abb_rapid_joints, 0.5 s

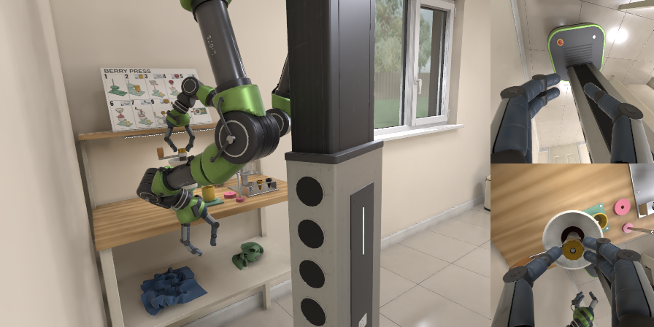R joints -24 13 109 14 -83 146, 544 -5 1132, 14 -10 -98, -54 -84 1, 31, tips 0 -24 145, 12 23 147, -12 24 147. L joints 10 -23 97 44 -102 69, 225 152 873, -19 -17 -97, -20 -96 20, 34, tips 0 26 145, 12 -25 146, -12 -25 146. Torso joints 824. Base. Camera -421 602 1255, 70 -69 -18, -71 -70 -7
T_ROB_R: MoveAbsJ [-24.3,12.5,108.6,13.7,-82.5,146.4], vmax, fine, tool0;
T_ROB_R: g_MoveTo 30.6;
T_ROB_R: Set_thumb [0.0,-24.3,145.4];
T_ROB_R: Set_index [11.5,23.1,147.1];
T_ROB_R: Set_middle [-11.5,23.7,147.2];
T_ROB_L: MoveAbsJ [10.0,-23.3,97.2,44.4,-102.5,69.2], vmax, fine, tool0;
T_ROB_L: g_MoveTo 33.6;
T_ROB_L: Set_thumb [0.0,25.7,145.0];
T_ROB_L: Set_index [11.5,-24.7,146.2];
T_ROB_L: Set_middle [-11.5,-25.2,146.4];
Set_torso [823.6];
Set_base [0.0,0.0,0.0];

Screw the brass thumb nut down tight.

T_ROB_R: MoveAbsJ [-16.4,19.1,99.4,43.9,-109.2,96.8], vmax, fine, tool0;
T_ROB_R: g_MoveTo 31.0;
T_ROB_R: Set_thumb [0.0,-24.5,145.7];
T_ROB_R: Set_index [11.5,23.5,147.0];
T_ROB_R: Set_middle [-11.5,23.6,146.2];
T_ROB_L: Set_thumb [0.0,25.8,145.0];
T_ROB_L: Set_index [11.5,-24.9,146.1];
T_ROB_L: Set_middle [-11.5,-25.0,146.3];
Set_base [0.0,0.1,0.0];
